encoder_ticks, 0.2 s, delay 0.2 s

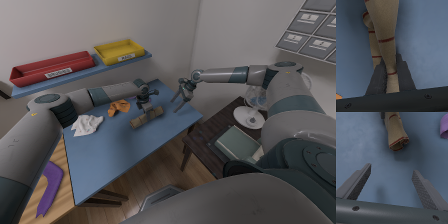R joints 83 59 -102 98 108 -49 -50, 618 -279 79, 12 51 -85, 98 -22 1, 90. L joints 81 2 -100 73 84 -77 -5, 625 -86 31, 0 0 -100, -98 -20 0, 18. Torso joints 708. Base. Head -23 49. Camera 128 -33 650, 60 -25 -76, -38 -92 0
2989,2719,892,3158,3280,1491,1479,90,2968,2068,908,2882,3002,1170,1989,18,708,0,0,2048,1791,2607

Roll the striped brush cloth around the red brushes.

2989,2719,892,3158,3280,1491,1479,90,2965,2068,907,2879,3000,1171,1987,33,708,0,0,2048,1791,2607
